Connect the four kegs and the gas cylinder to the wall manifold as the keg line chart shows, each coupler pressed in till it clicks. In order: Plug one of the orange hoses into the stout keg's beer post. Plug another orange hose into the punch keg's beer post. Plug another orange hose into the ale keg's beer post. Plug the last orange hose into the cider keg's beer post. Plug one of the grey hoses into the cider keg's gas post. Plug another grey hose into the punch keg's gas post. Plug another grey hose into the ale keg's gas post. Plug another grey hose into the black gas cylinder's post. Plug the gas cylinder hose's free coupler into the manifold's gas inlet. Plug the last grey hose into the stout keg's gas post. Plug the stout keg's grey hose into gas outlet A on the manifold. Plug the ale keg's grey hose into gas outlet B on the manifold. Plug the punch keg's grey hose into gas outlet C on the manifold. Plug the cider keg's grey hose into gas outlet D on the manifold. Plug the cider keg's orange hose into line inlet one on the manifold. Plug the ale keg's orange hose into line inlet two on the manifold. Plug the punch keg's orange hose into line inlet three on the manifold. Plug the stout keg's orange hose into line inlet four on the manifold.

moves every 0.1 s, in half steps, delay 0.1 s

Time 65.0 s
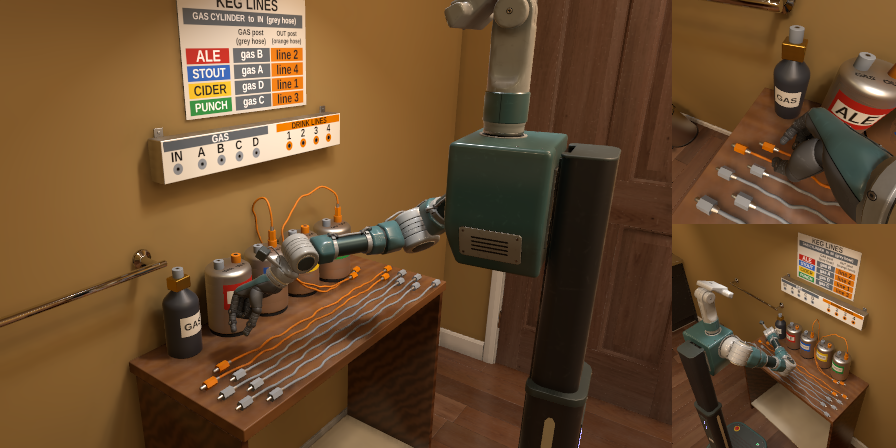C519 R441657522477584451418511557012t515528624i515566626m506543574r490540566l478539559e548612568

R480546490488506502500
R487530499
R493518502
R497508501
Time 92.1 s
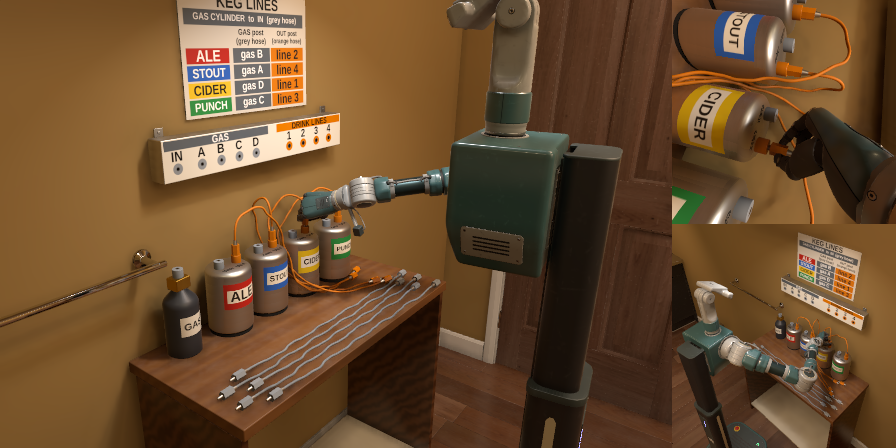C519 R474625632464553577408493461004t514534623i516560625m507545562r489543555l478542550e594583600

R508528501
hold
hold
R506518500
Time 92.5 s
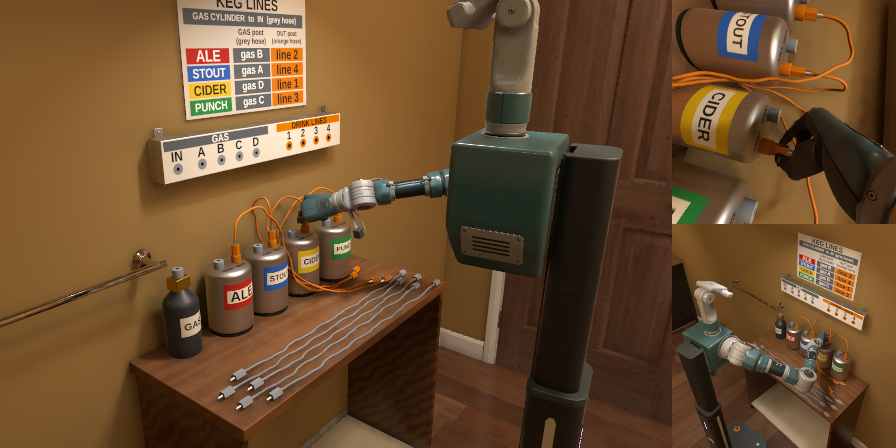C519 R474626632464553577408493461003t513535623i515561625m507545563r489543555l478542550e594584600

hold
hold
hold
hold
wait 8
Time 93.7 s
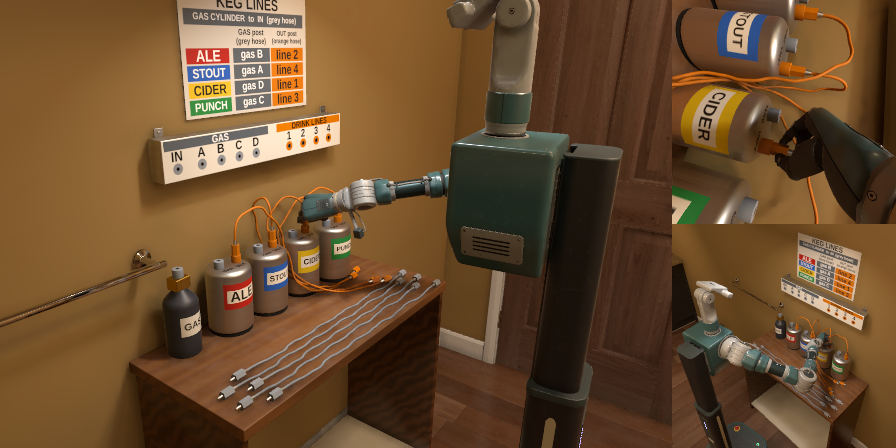C519 R475626632464553577408493461003t513535623i515562625m507545563r489543555l478542550e594584600

Rt511535481i509462478
hold
hold
hold
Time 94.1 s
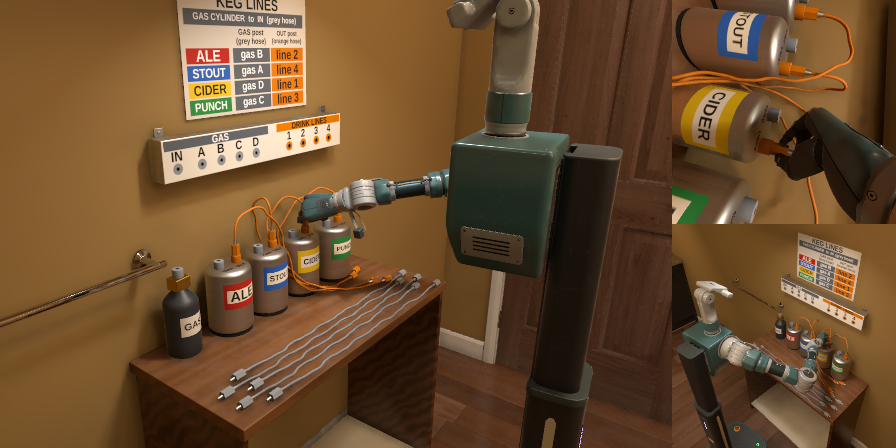C519 R475626632464553577408493461003t514535623i515562625m507545563r489543555l478542550e594584600

hold
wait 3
R505516498t506519493i504479492
R503514497t499500500i500499500
R503510497t500499500i500501500
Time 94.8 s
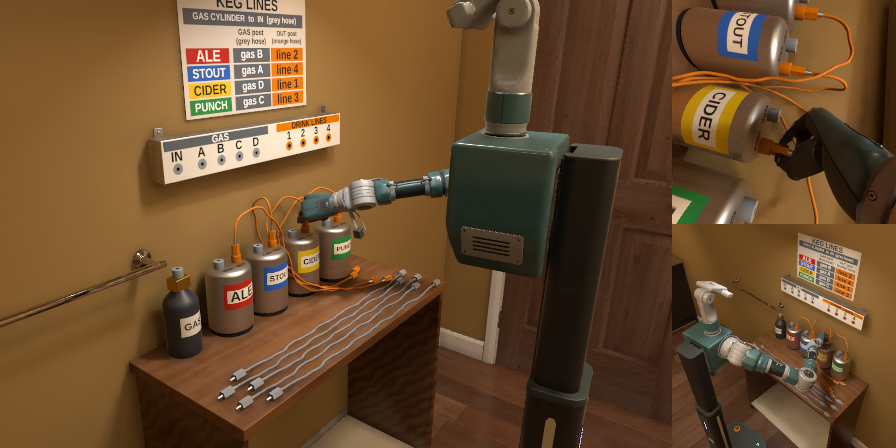C519 R475626632464553577408493462004t513535623i516562625m507545563r489543555l478542550e594584600

R501504496t501498500i500501500
R500492496t501498500i500500499
R501486492t501497500i500501500
R503484486
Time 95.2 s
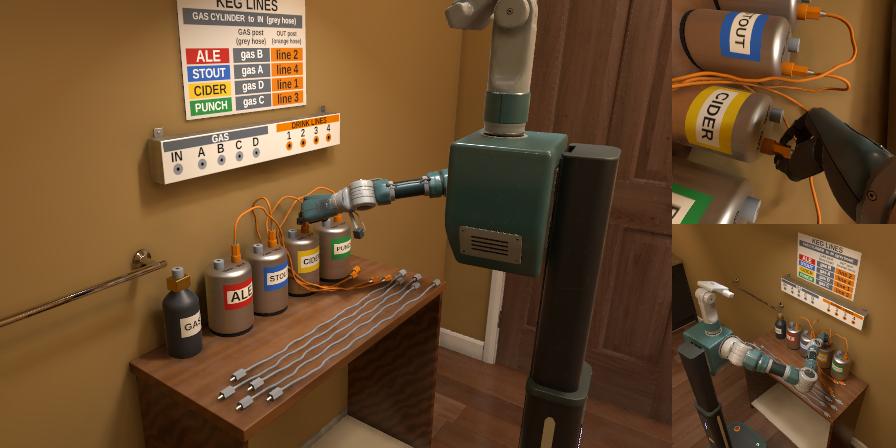C519 R475627632465554577408494462008t513532623i515565625m507545563r489543555l478542550e594584600

R508484480i500501500
R513484467498500499500t500498500m500500501r500499501l500500501
R518482455494502500500t501497501m500499505r500498504l500498504
R519482441488506502500m500498507r501497505l501497504
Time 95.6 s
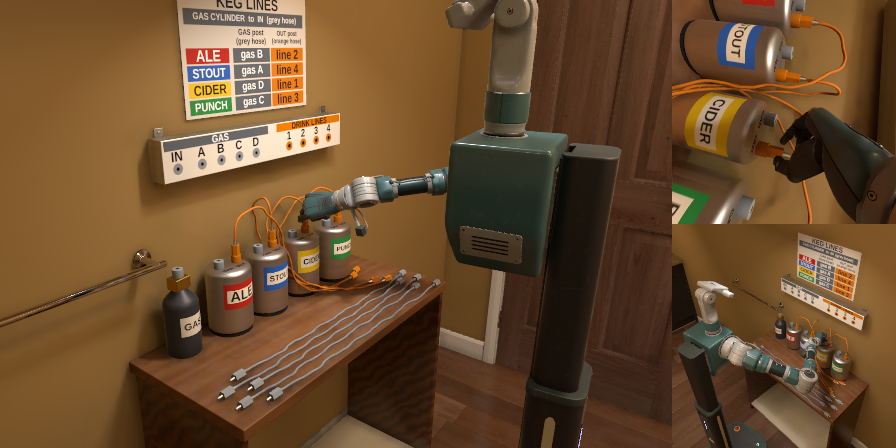C519 R477624627465555576408494462011t514530623i515566625m507545563r490542556l478542551e596582600

R519486430482510502500m500497505r500499506l501499503
R521494420477512499500m499500502l501498503
R521498416472514500500m499500502r500500502l501498503e503500499
R518504412470516501500m500499503r500500502l501499503
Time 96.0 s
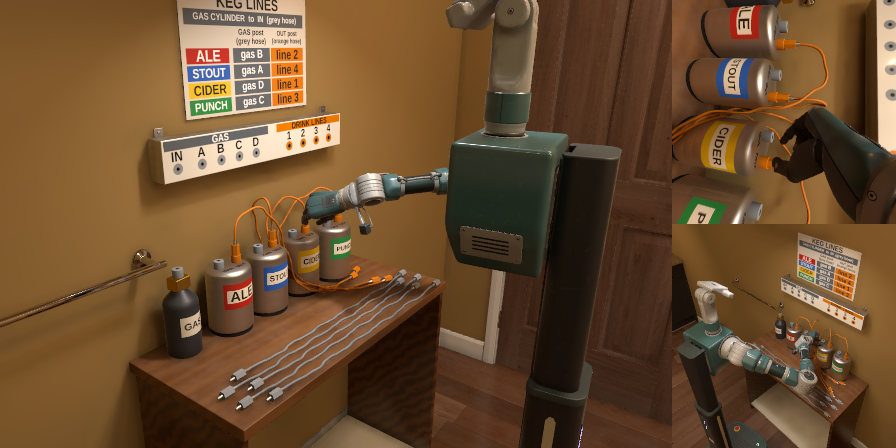C519 R481622613470565570405488470012t515528624i515566625m506543569r490541562l478539556e599582600

R512506415468516500500m500499504r500500502
R507510412468516500500m500500502r500500502
R500510414467516502500m500501502r500500502l500500501
R492512413467516502500l500500501
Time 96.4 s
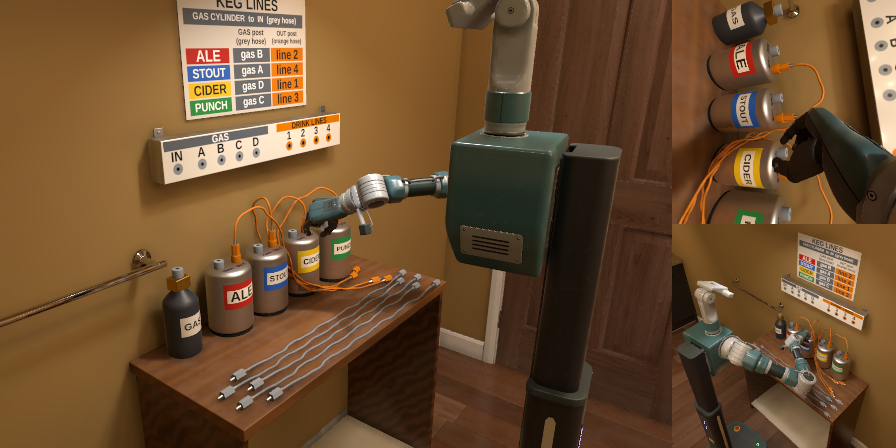C519 R483624595476579556403482484012t515528624i515567625m506542572r490540565l479539558e597585599

R483512414468516500500
R478514414468516500500m500501501l500501501
R476516415468516500500e450540480
R477516416468516500500
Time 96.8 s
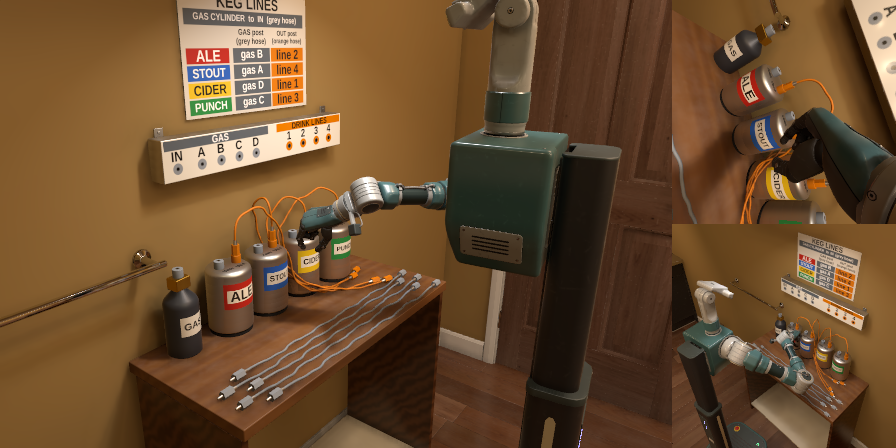C519 R480627577481590539402480500012t515528624i515567625m507543574r490541566l478539559e589594595

R477514416468516500500
R477516416467516502500
R477518416467516502500
R477518418468518500500
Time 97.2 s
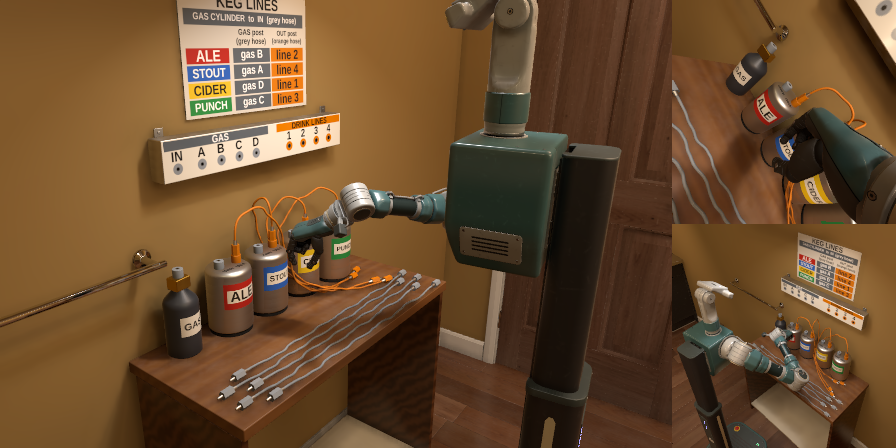C519 R475631559484597518403481516012t515528624i515567625m507544574r490541566l478539560e578603589

R477518418468516500500
R475520417468516500500
R473522421469516503500e467536453
R470528424469516503500e472534452
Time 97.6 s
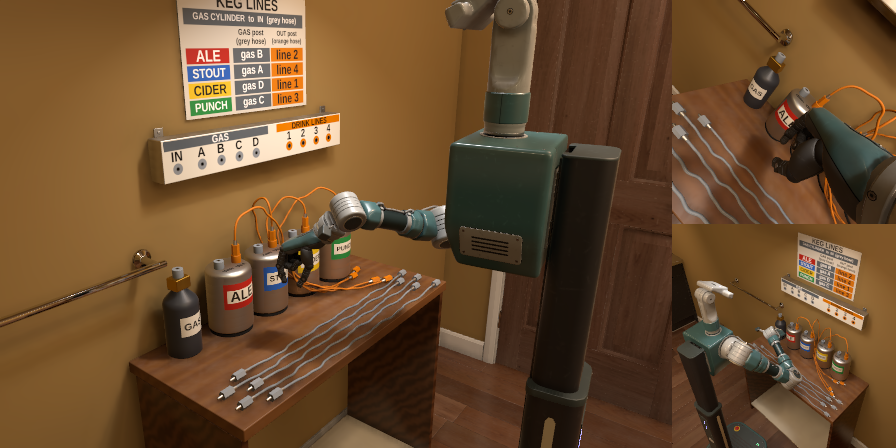C519 R470635542485599496406487531012t515528624i515567625m507544574r490541566l478539560e570612580

R468534429467516502500
R464542432468516500500
R460544437468516500500
R460548439467516502500
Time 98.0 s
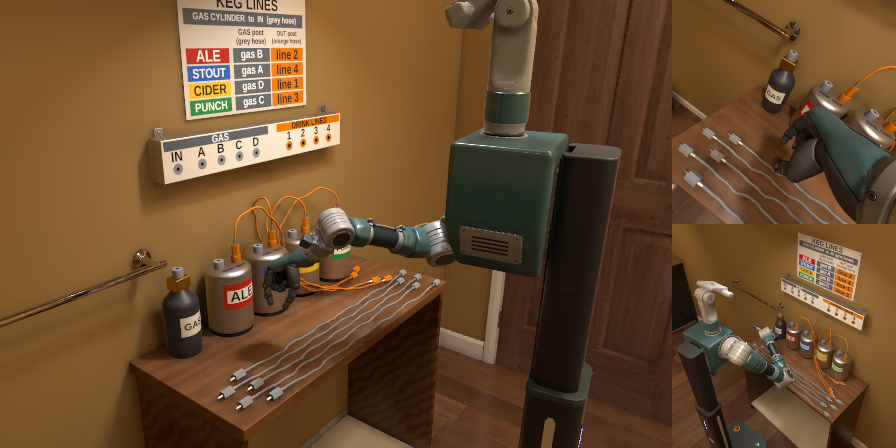C519 R463642527483595476410495544012t515528624i515567625m507544574r490541566l478539560e564620569

R459550441467518502500
R460554443469518503500
R462554450469516503500
R467556463473514502500e492516460
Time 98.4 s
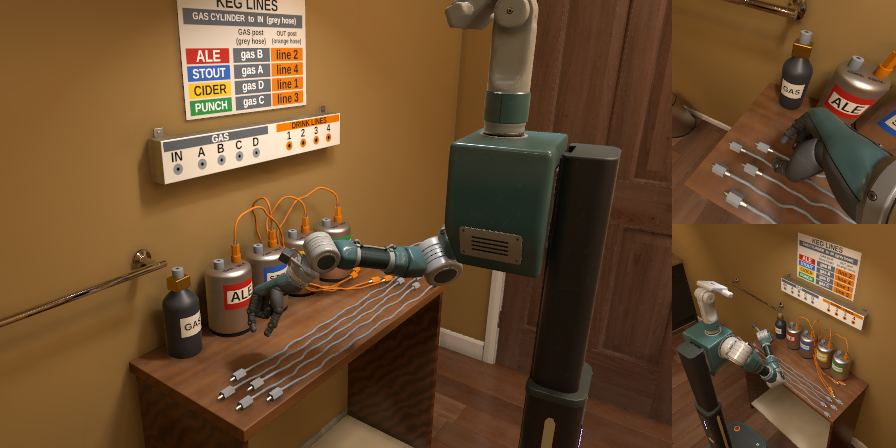C519 R454653515478587456416506554012t515528624i515567625m507544574r490541566l478539560e561627556

R471556476478512502500
R477552489485508500500
R484542496491506501500
R491528501
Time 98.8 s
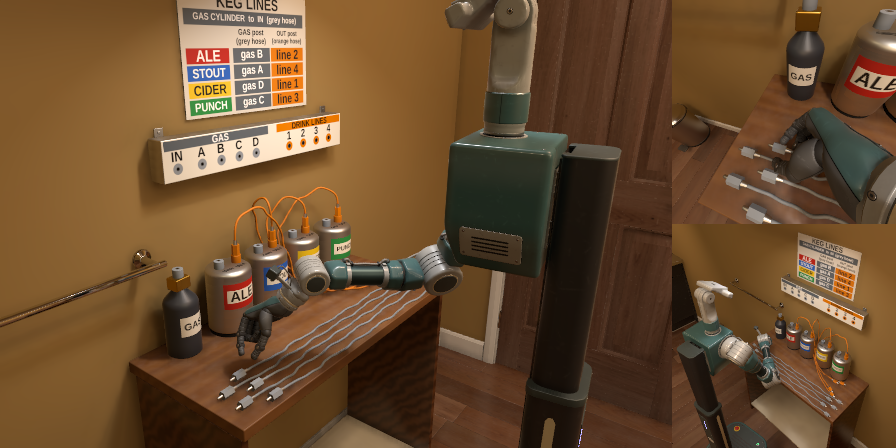C519 R448664510475580446420514559012t515528624i515567625m507544574r490541566l478539560e560629549

R496518500497502501500
R498508499499500502500
hold
hold
